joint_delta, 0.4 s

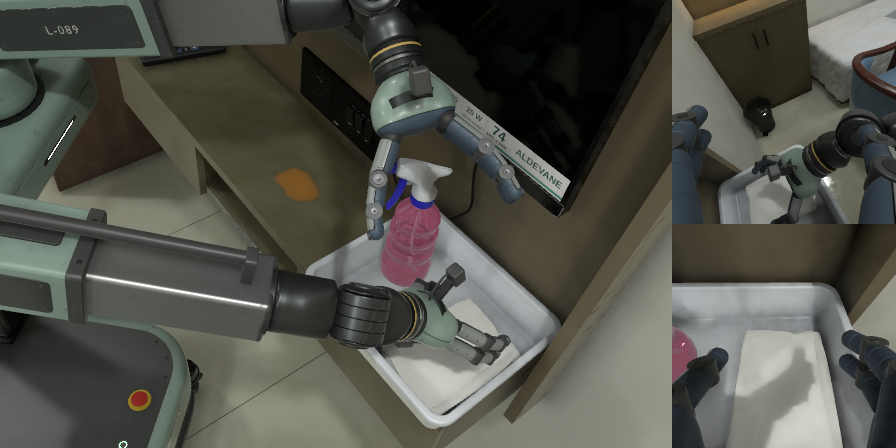R joints -6 79 159 42 -39 27, 768 11 818, 62 49 -61, 68 -73 11, 100, tips 0 -59 146, 12 58 147, -12 58 147. L joints -1 102 123 54 -71 9, 684 -26 1069, 42 -77 -48, -91 -34 -25, 126, tips 0 75 145, 12 -74 147, -12 -74 147. Torso joints 564. Camera 597 -493 1561, -3 65 -76, 99 14 8

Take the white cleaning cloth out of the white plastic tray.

R492470516520527477501t500500500i500500500m500500500
